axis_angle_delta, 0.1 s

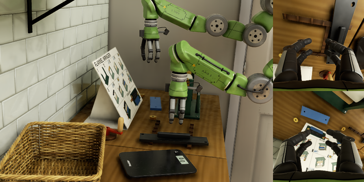R 614 -155 1134, -3 0 -100, -50 87 1, 42, tips 18 -29 146, 18 29 147, -18 29 146, -18 -29 146. L 451 196 975, 0 0 -100, -13 99 0, 36, tips 18 25 147, 18 -26 146, -18 -26 147, -18 25 147. Base. Camera 371 1549 1442, 17 -95 -26, -98 -19 5

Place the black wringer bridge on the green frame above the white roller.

right position: 0.0 0.0 0.0; gripper: 4.2; index: 0.0 0.0 0.0; middle: 0.0 -0.1 0.0; ring: 0.0 0.0 0.0
left position: -0.3 3.2 0.5; rotation: -0.01 0.73 0.68 0.7; gripper: 2.9; thumb: 0.0 -0.4 0.0; index: 0.0 0.4 0.0; middle: 0.0 0.4 0.0; ring: 0.0 -0.4 0.0
base: 0.0 0.0 0.0
